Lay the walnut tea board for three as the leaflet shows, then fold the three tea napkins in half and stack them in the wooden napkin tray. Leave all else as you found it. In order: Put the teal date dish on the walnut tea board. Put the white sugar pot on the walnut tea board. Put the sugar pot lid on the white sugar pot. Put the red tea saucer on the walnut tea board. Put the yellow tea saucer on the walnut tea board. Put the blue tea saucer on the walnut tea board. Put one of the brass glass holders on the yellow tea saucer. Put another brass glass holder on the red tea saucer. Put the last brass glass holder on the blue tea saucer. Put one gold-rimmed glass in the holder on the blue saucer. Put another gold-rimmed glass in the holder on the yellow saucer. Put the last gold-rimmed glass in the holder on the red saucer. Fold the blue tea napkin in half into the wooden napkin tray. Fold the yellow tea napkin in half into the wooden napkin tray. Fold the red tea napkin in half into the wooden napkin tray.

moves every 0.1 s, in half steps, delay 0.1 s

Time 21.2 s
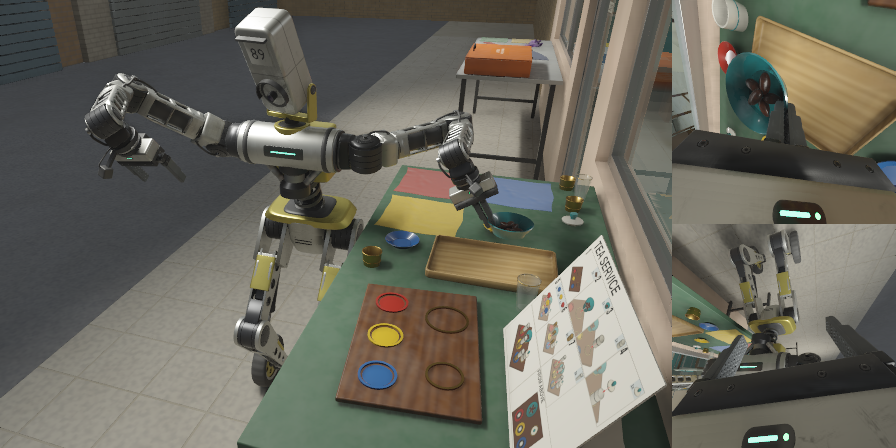C527 R389626558534581549409514540110e357583602 L595655552552585492417552518003e585613626

L445496460500518500500e512482456
L447498457500518500500e512482452
L449498453500518500500e513492443
L452498451500518500500e513504435
L455500450500516500500
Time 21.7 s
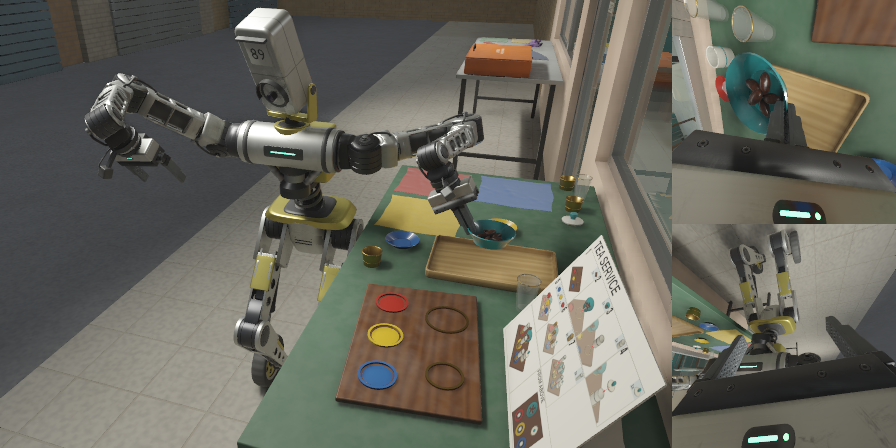C527 R389626558534581549409514540110e357583602 L580655540549586484421552533003e589611613

L457500447498516499500
L459502443498516499500
L459502443500518500500
L461502444500518500500
L461500444498516499500
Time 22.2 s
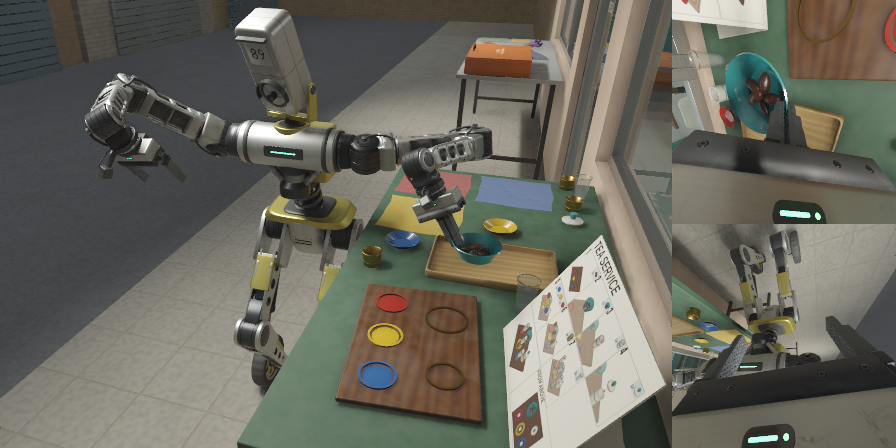C527 R389626558534581549409514540110e357583602 L568655525546586476427551545003e591614594

L461500444498516499500
L459502443498518499500
L459504443500518500500
L461506444500520500500
L465516449498516499500
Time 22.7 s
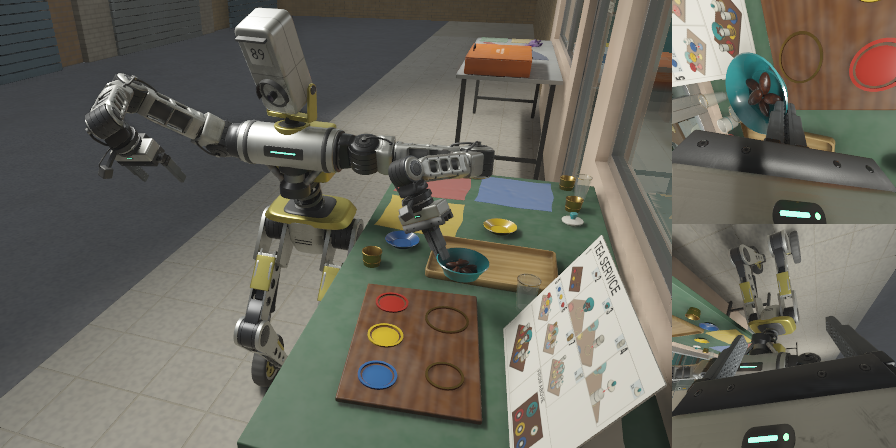C527 R389626558534581549409514540110e357583602 L557656509541586469435551556003e588621576

L469526458498510499500
L482532475
L495530492
L500516500
L499504502
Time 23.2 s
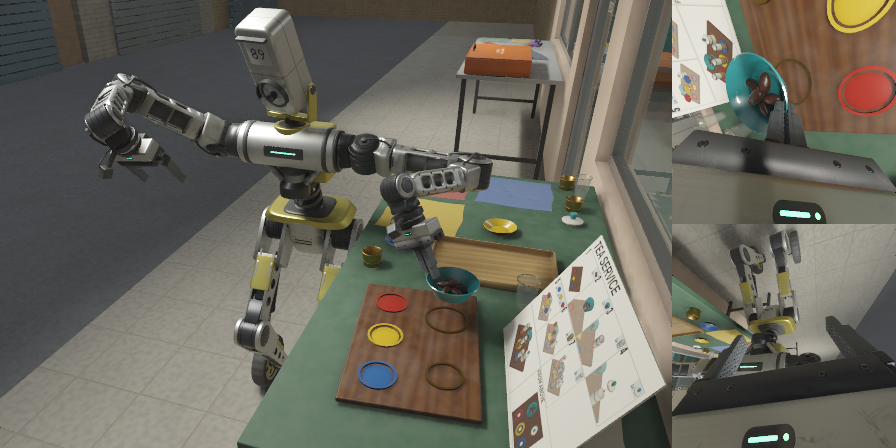C527 R389626558534581549409514540110e357583602 L552663502539585466439552560003e585625567

hold
hold
L500506500
L500514500
L498524499
L497530498
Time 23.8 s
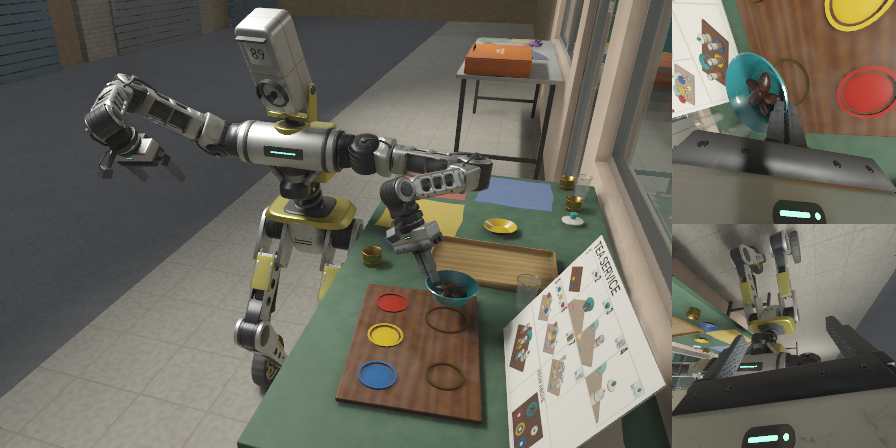C527 R389626558534581549409514540110e357583602 L552666502539585466439552560003e585625567

L496534500
L498534499
L498534499
L500534500
L500526500
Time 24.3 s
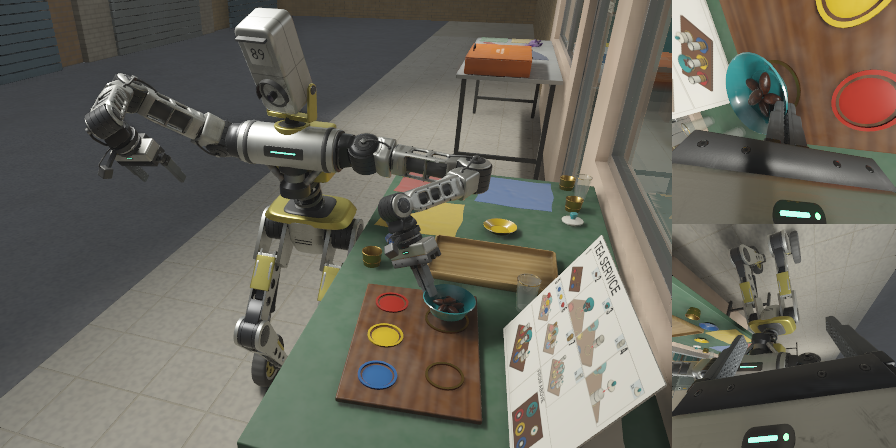C527 R389626558534581549409514540110e357583602 L551676502539585466439552560003e584626567

L499518502
L500510500
hold
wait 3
L500500500
L500502500
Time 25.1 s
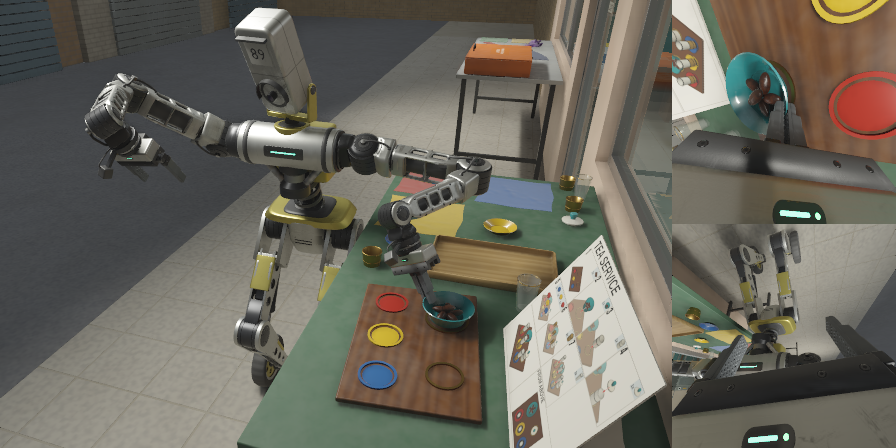C527 R389626558534581549409514540110e357583602 L551679502539585466439552560003e584627567

L502504501
L502504501
L500504500
hold
L500502500
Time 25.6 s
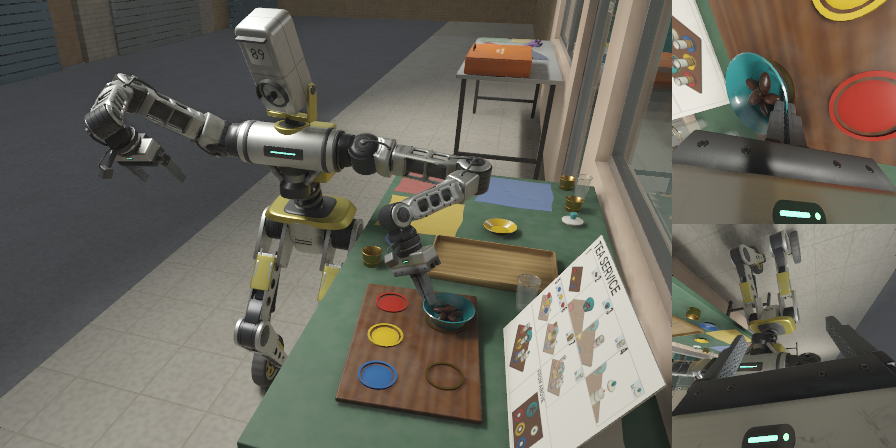C527 R389626558534581549409514540110e357583602 L551681502539585466439552560003e584627567

L500504500
L500504500
L500504500
L500504500
L500506500
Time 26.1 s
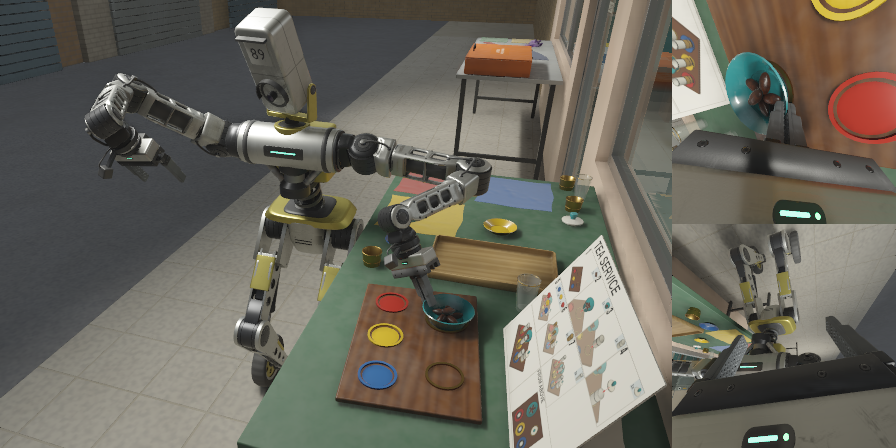C527 R389626558534581549409514540110e357583602 L551682502540585466439552560003e584628567

L500500500500500500500
hold
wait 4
L500500500500500500513
hold
hold
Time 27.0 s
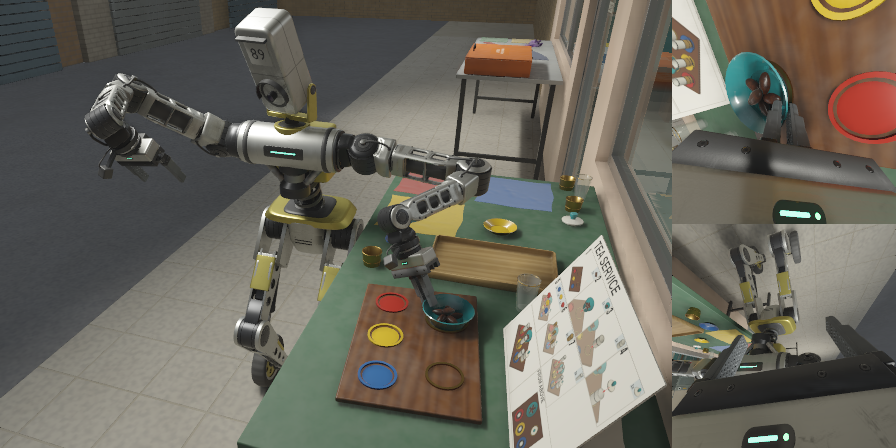C527 R389626558534581549409514540110e357583602 L551682502540585466440552560016e584628567

hold
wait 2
L493484508
L487466513
L488446521
L496434526499498502540
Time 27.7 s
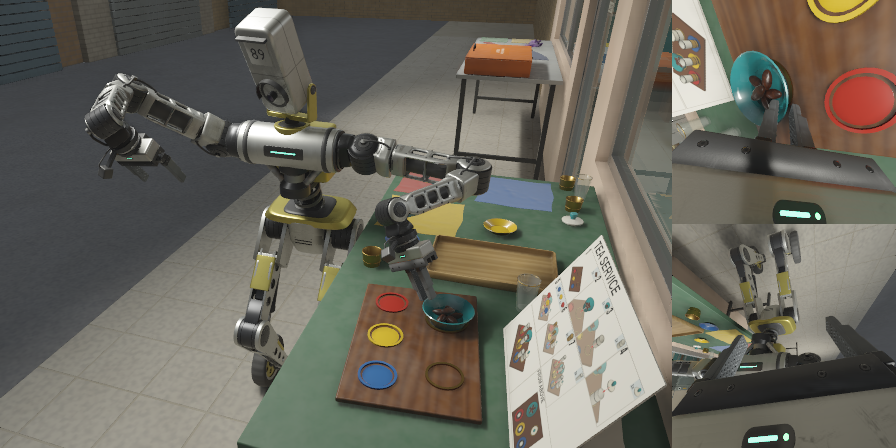C527 R389626558534581549409514540110e357583602 L549677504540585466440552560016e584627567

L507444523499490506540
L520462517496480511540
L529472510494472515529
L536474510492470514500
L541474510492472514500
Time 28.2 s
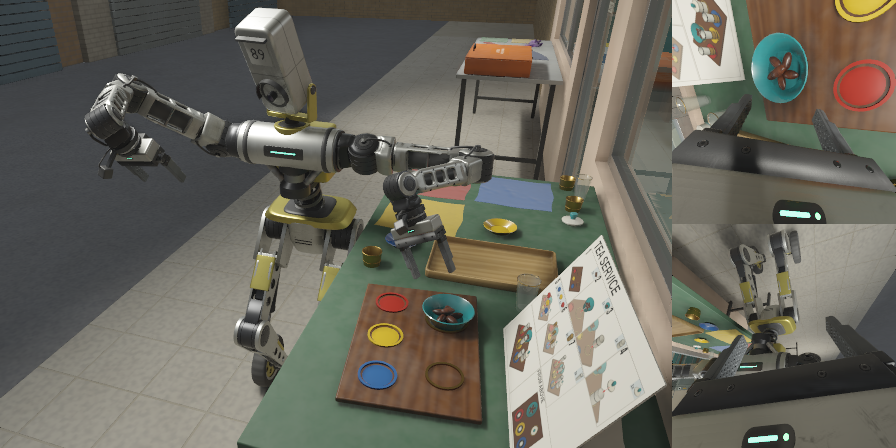C527 R389626558534581549409514540110e357583602 L554664509537587469426549547085e587622573

L545472510494472515500
L545472510494472515500
L545472510492472514500
L548472510492472514500
L548472510494472515500
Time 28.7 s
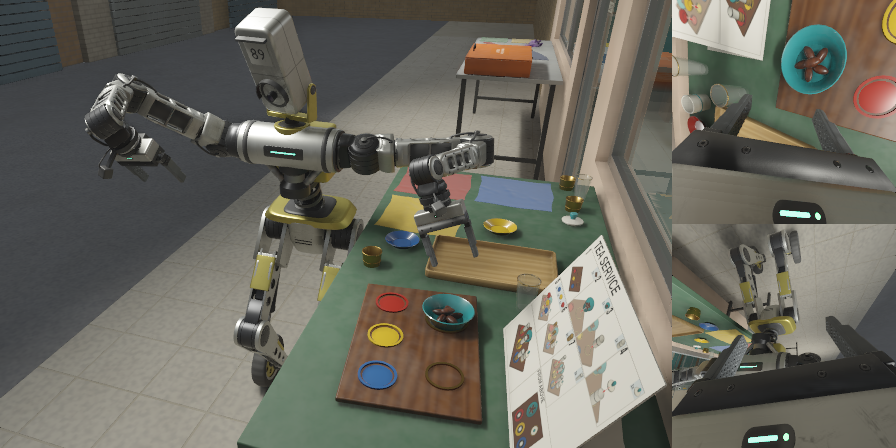C527 R389626558534581549409514540110e357583602 L566656512533590472411540521085e590616584

L548474510494472515500
L548478510493472512500
L549482508493470512500e503498527
L551484507492470514500e502502524
L560488508493472512500
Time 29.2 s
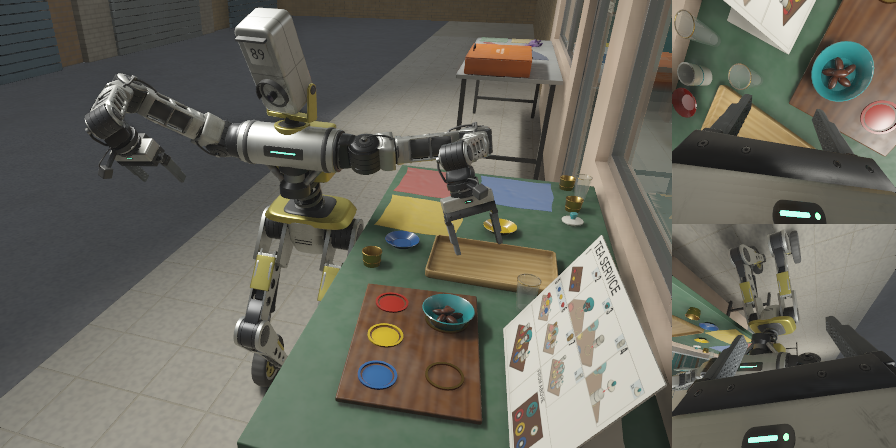C527 R389626558534581549409514540110e357583602 L580650514528592474404527493085e590613593

L569492508493470508500
L577500508492470505500
L580506506492470505500
L584510508492468505500
L585512506492468505500
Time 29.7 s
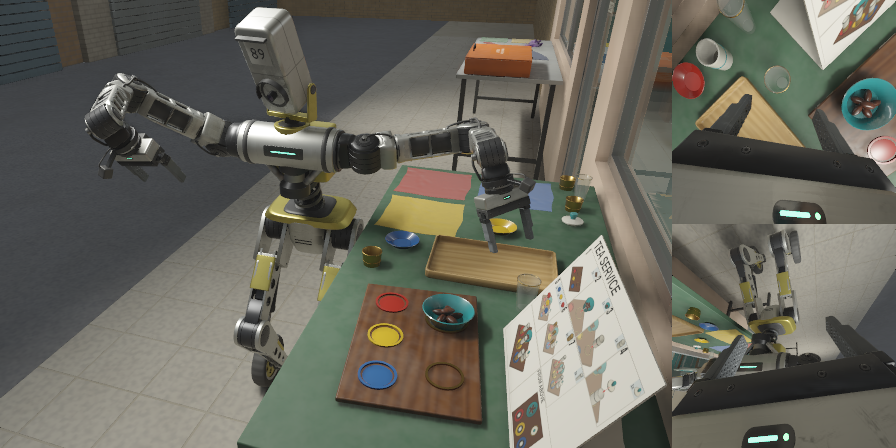C527 R389626558534581549409514540110e357583602 L600650516528593475408519464085e590612600

L585514506492468505500
L583514505492470505500e501508498
L583514505492470505500e501512494
L583514505492468505500
L583514505492468505500
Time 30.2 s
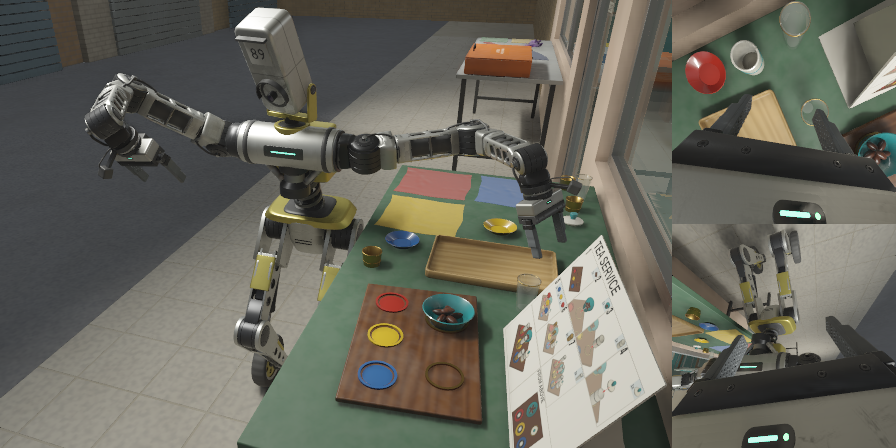C527 R389626558534581549409514540110e357583602 L623654518530593478423510437085e591613600

L583514505492470505500
L583514505492470505500
L580514506492470505500
L565510504494474503500
L546506501495482501500
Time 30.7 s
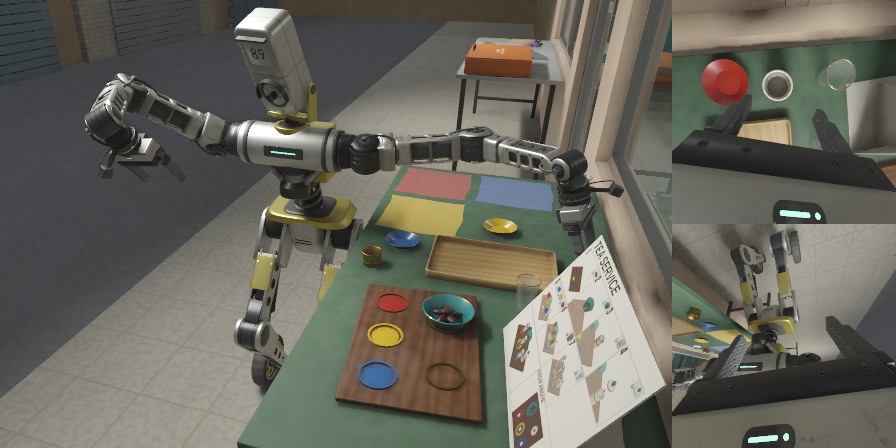C527 R389626558534581549409514540110e357583602 L646658519531593480444501417085e591615592

L523504500498492499500
hold
L501500498500500500500
hold
hold
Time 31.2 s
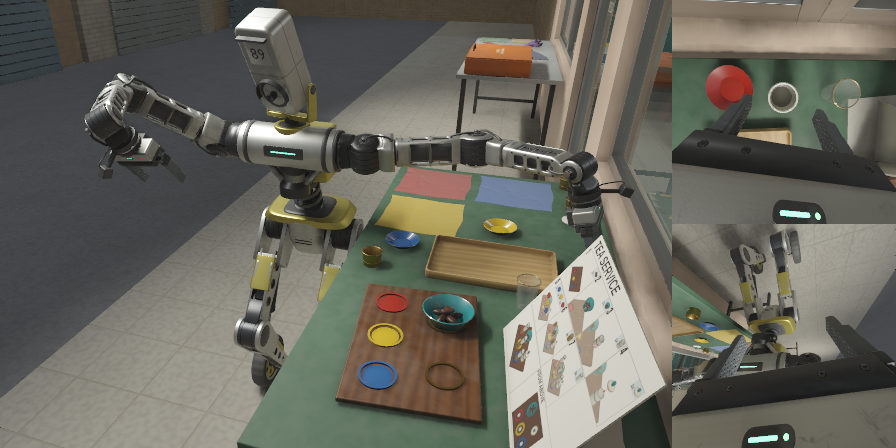C527 R389626558534581549409514540110e357583602 L650658519532593481449500414085e590616587

L500508500500500500495
L501518498
L504530498
L505538496
L506542494
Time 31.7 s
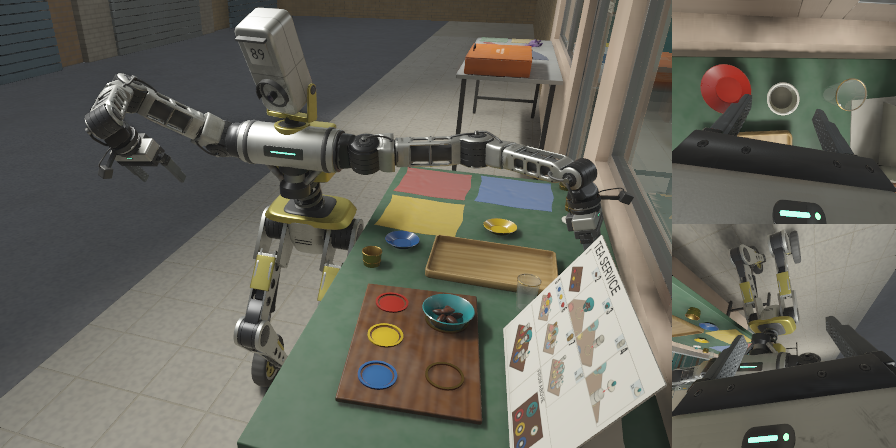C527 R389626558534581549409514540110e357583602 L651663519532593481449500414080e590617587

L508542495499500497500
L506542497
L505542496500500500500
L508542495
L508540495
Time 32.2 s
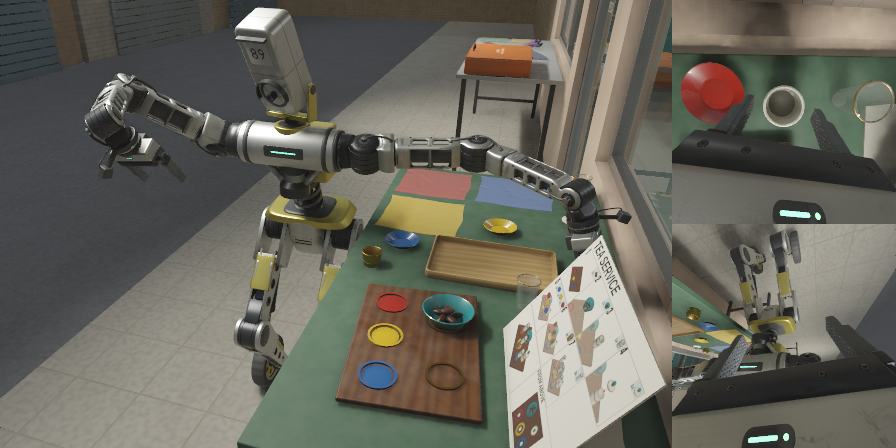C527 R389626558534581549409514540110e357583602 L653675517532593481449500414080e590618585

L506530497
L504522498
L503512499
hold
hold
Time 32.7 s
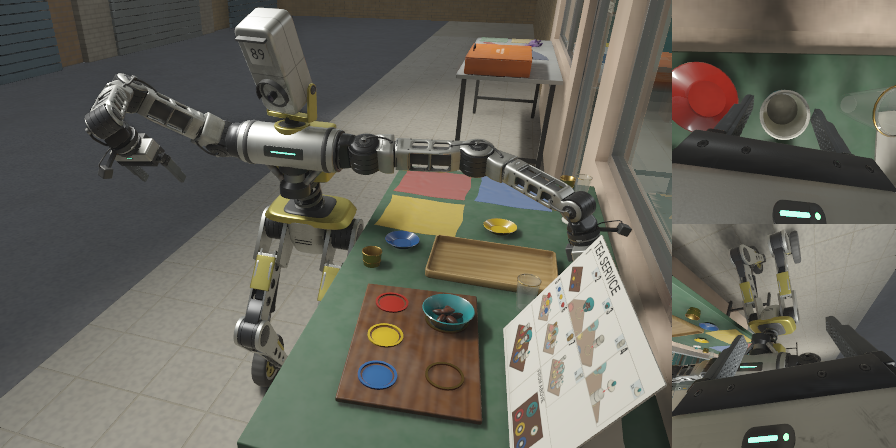C527 R389626558534581549409514540110e357583602 L654681517532593481449500414080e589620582

L500498500500500500496
hold
L500500500
L500500500500500500496
hold
L500500500500500500496
